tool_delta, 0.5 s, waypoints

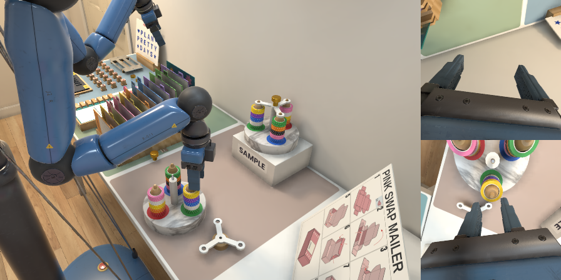R -29 563 607, 0 100 1, 20 -1 98, 37. L -202 408 1288, 28 89 36, -26 -29 92, 94. Base. Camera 1573, 1 58 81, 100 -1 0

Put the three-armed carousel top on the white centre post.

R407437522501500521503 L500500499 B500500500
